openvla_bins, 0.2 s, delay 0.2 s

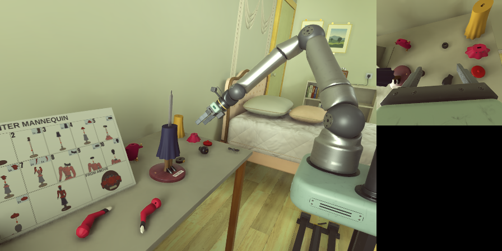R 67 -17 1207, -71 62 33, 42 -1 91, 88. Base. Camera 487, 7 -95 -29

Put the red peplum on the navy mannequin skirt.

124 135 167 139 144 133 204 128 128 128
